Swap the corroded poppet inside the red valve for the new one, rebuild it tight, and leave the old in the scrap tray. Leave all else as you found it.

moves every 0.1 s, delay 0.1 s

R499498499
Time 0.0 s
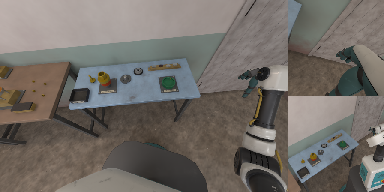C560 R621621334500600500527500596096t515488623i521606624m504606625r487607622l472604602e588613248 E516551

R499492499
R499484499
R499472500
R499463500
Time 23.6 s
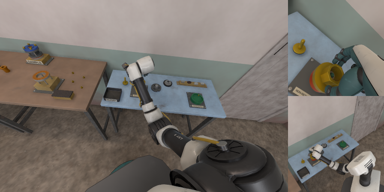C553 R505632387499600500517501599053t515513624i524581625m506581625r490540566l478539560e526618295 E470545

R499499499500552498500
R499499499499551499500
R499498498499551499500
R499498498499552499500
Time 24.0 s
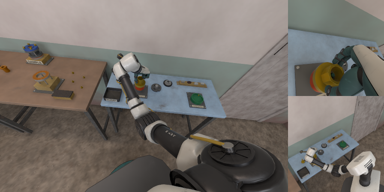C553 R505632387499600500579501561053t515513624i524581625m506581625r490540566l478539560e513610300 E470545

R499498499500551499500
R500497499500537499500
R500496498500517499500
hold
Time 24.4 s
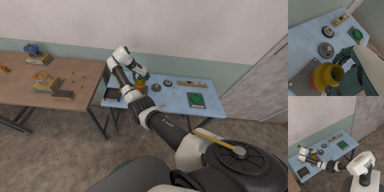C553 R506632386501600500599499513053t515513624i524581625m506581625r490540566l478539560e507597308 E470545

hold
Rt500502500i500498500m500497500
R500499499500499501500t500505500i500495500m500495500
R500499499500498501500i500495500m500495500
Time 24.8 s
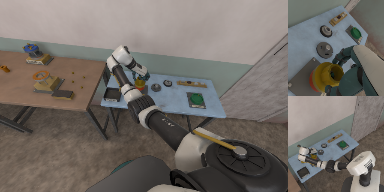C553 R505632386500600500599500514049t515515624i524579626m506578625r490540566l478539560e507598309 E470545

R500498499500498500500t500504500i500495500m500495500
R500497499501498500500t500504500i500494500m500495500
R499498499501496500500m500495500
R499498499500487500500t499500500i500499500m500499500
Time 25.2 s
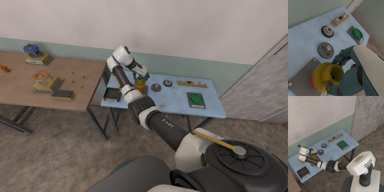C553 R505632387500600500598500518041t516518625i524574626m506573626r490540566l478539560e508599308 E470545

R499498499500477500500t500509499i499496499m500496499r500500499l500500499
R499498499500464500500t500517496i499492498m500493497r500500497l501500497
R500498499500454500500t500521495i499489498m500490497
R500498499500450500500m500490496r500500497l501501497
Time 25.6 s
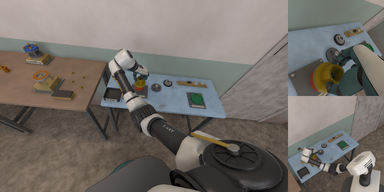C553 R505632387500600499579501561038t516520624i524573625m506573625r490540564l479539557e512609300 E470545

R500498499501449500500t500521495i499488498m500488497r500500497l501500497
R500498499501448500500r500500497l500500498
R500498499500448500500r500500497l500500498
R500498499500449500500
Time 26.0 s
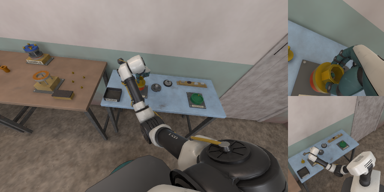C553 R505632387500600500518500598037t517520624i524572626m506572625r490540560l479539555e525618295 E470545

R500498499500448500500t499522495r500501497l500501498
R500498499500448500500
R500498499500449500500
R500498499500449501500r499501499l500501498
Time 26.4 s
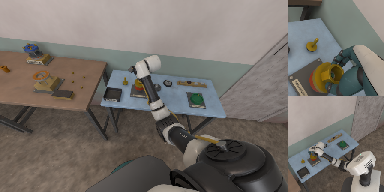C553 R505632387501600500446500584037t517520624i524572626m506572625r490541557l479540553e542617299 E470545

R500498499499449501500
R500498499499448500500
R500498499499448500500t498522495r500501499
R501498499500449501500
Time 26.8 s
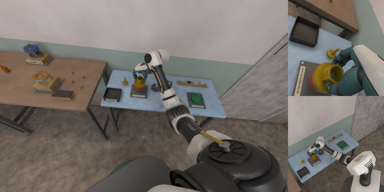C553 R505632387501600500403501525037t517520624i524572626m506572625r490542557l478541551e548607310 E470545

R501498499500450501500
R500498499499456500500
R500498500499463500500
R500498499500468500500
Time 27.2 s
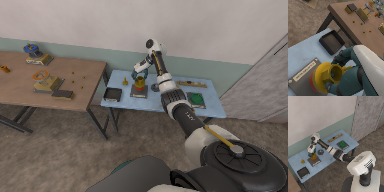C553 R505632387500600500407500463037t517520625i525572626m506572626r490542556l478541551e538593322 E470545

R500498499500478499500
R500498499499490499500
Rt496522494r500501500l500501500
hold
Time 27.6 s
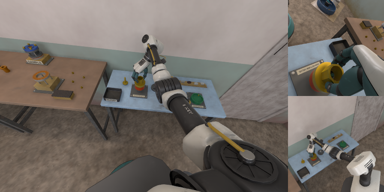C553 R505632387499600500416499446037t518520624i525572626m506572626r490543556l478542551e533585325 E470545

R500498498500500500500
hold
Rt495521494
hold
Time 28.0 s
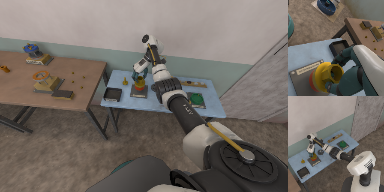C553 R505632387499600500416499446037t517520624i525572626m506572626r490543556l478542551e533586325 E470545

Rt495520495i498489497m500490496
Rt498510498i499495499m500495498
R499498499500501499500t501500500i500501500m500500501
R499498499500503499500t501498500i500502500m500502500
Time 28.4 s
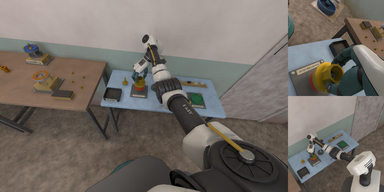C553 R505632387499600500416500446040t518519624i525574626m506574626r490543556l478542551e533586325 E470545

R499498498500505499500t500496500i500504500m500504500
R500498498499510499500t498493500i499508500m500508499r500499502l500499502
R500498498499517499500t497493500i499508500r500497504
R501498498500526499500t498497500i499503500m500503500r500498507l501498505
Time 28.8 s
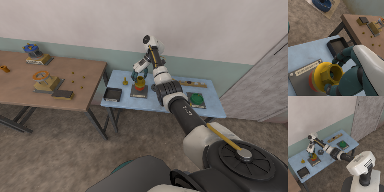C553 R505632387500600500409500458053t516513624i524581626m506580625r490542558l478541552e536591322 E470545

R501499497500536500500t499500500l501497504
R501499498500544500500r500500504l501499505
R500498498500548500500r500500502l500499504
R499498498500550500500r500500502l500500502
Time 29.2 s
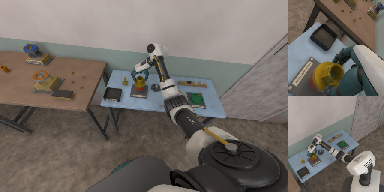C553 R505632387501600500401501516053t515513624i524581626m506581626r490540564l479539558e548606312 E470545

R498498498500552501500r500500502l500500501
R498498499500552501500
R499498499500552500500
R499499499500552499500
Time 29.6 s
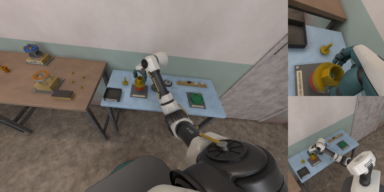C553 R505632387499600500439500579053t515513624i524581626m506581626r490540566l478539559e545616301 E470545

R499499499500551499500
R500499499500551499500
R500498499500552499500
R499498498499553499500
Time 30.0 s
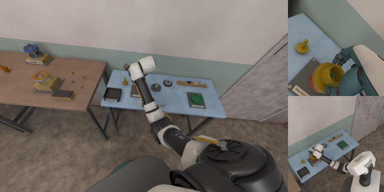C553 R505632387499600500509500600053t515513624i524581626m506581626r490540566l478539559e527619295 E470545

R498498499499552499500
R499499499499552499500
R499498499499551499500
R499498499500551499500
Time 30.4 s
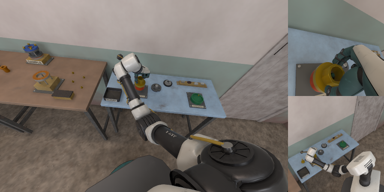C553 R505632387499600500575501566053t515513624i524581626m506581626r490540566l478539559e514611299 E470545

R499498499500551499500
R500497498500545499500
R500496498500526499500
hold
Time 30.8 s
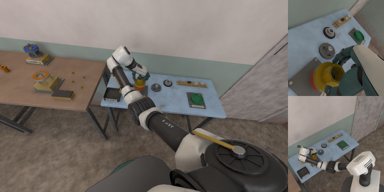C553 R505632386501600500599499513053t515513624i524581626m506581626r490540566l478539559e507598308 E470545

hold
R500498499500499501500t500504500i500496500m500496500
R500499499500498501500t500505500i500495500m500494500
R500499499500498500500i500495500
